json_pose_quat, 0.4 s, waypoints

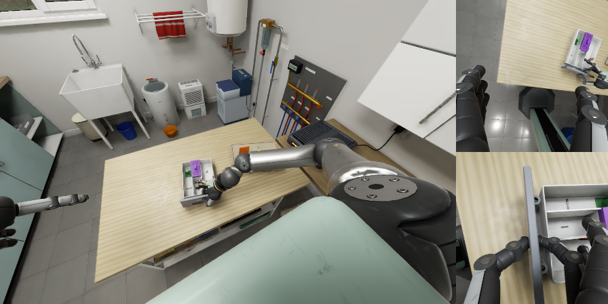R 447 -82 70, 27 47 -84, 95 -29 14, 5, tips 0 -11 141, 23 78 145, 0 12 145, -23 78 145. L 413 274 425, 37 -12 -92, -1 -99 12, 126, tips 0 76 145, 23 -74 147, 0 -74 147, -23 -74 147. Base. Head -28 50. Camera 115 -36 783, 57 -31 -76, -47 -88 0
{"right": {"position": [0.447, -0.082, 0.070], "rotation": [0.109, -0.761, -0.584, -0.260], "gripper": 0.005, "thumb": [0.000, -0.011, 0.141], "index": [0.023, 0.078, 0.145], "middle": [0.000, 0.012, 0.145], "ring": [-0.023, 0.078, 0.145]}, "left": {"position": [0.413, 0.274, 0.425], "rotation": [0.061, 0.980, 0.008, 0.190], "gripper": 0.126, "thumb": [0.000, 0.076, 0.145], "index": [0.023, -0.074, 0.147], "middle": [0.000, -0.074, 0.147], "ring": [-0.023, -0.074, 0.147]}, "base": [0.000, 0.000, 0.000], "head": [-0.494, 0.872]}

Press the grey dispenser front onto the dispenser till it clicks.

{"right": {"position": [0.449, -0.083, 0.070], "rotation": [0.108, -0.764, -0.585, -0.249], "gripper": 0.006, "thumb": [0.000, -0.013, 0.141]}, "left": {"position": [0.418, 0.275, 0.424], "rotation": [0.061, 0.980, 0.008, 0.188]}}
